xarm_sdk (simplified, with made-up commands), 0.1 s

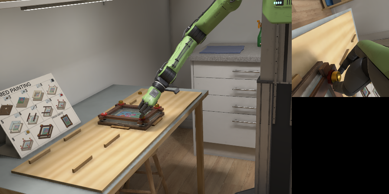R 355 -581 80, 10 -59 -80, 99 16 0, 9, tips 14 30 124, 15 63 125, 7 44 71, -10 40 63. Base. Camera 1692 152 648, -84 -45 -30, -45 89 -7
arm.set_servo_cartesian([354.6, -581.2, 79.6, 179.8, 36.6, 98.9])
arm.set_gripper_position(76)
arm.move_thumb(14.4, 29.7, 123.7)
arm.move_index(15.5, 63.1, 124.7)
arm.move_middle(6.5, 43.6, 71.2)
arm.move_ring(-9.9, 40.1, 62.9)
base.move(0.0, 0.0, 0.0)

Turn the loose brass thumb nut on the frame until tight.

arm.set_servo_cartesian([355.3, -582.2, 80.7, 179.9, 29.5, 74.2])
arm.set_gripper_position(0)
arm.move_thumb(16.5, 45.4, 119.0)
arm.move_index(17.4, 49.3, 120.3)
arm.move_middle(6.5, 43.5, 68.9)
arm.move_ring(-9.9, 40.1, 60.9)
base.move(-0.1, 0.0, 0.0)
